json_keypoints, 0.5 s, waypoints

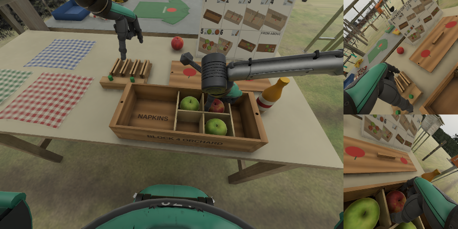R 440 -137 76, 1 0 -100, 66 -75 0, 49, tips 16 3 125, 15 89 125, 6 45 62, -10 43 56, -22 42 51. L 559 158 209, -1 0 -100, -94 35 1, 65, tips 15 7 124, 15 -101 125, 6 -44 74, -10 -40 66, -22 -39 59. Base. Head 3 49. Camera 135 4 451, 55 3 -83, 5 -100 -1
{"right": {"points": [438.9, -137.3, 196.0, 417.3, -111.0, 75.9, 462.9, -162.6, 76.1], "thumb": [15.9, 3.4, 125.1], "index": [14.8, 89.0, 125.3], "middle": [6.3, 45.4, 62.4], "ring": [-9.9, 42.8, 56.2], "little": [-21.9, 42.0, 50.6]}, "left": {"points": [559.5, 157.6, 329.0, 518.7, 172.6, 209.3, 598.4, 143.1, 208.6], "thumb": [15.0, 7.4, 124.5], "index": [14.9, -101.3, 125.1], "middle": [6.1, -43.8, 74.0], "ring": [-9.6, -40.1, 66.0], "little": [-21.7, -38.9, 59.1]}, "base": [0.0, 0.0, 0.000], "head": [0.051, 0.849]}

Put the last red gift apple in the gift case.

{"right": {"points": [438.9, -145.7, 279.0, 413.8, -123.4, 158.8, 465.7, -168.4, 159.2], "thumb": [15.1, 2.4, 124.7], "index": [14.8, 91.0, 125.3], "middle": [6.3, 43.7, 73.5], "ring": [-9.8, 41.1, 62.8], "little": [-21.6, 39.8, 57.9]}, "left": {"points": [559.4, 157.5, 329.0, 518.7, 172.5, 209.4, 598.1, 143.1, 208.7], "index": [14.9, -101.3, 125.4], "middle": [6.1, -43.9, 73.4], "ring": [-10.4, -40.5, 65.5], "little": [-21.3, -39.1, 58.8]}}
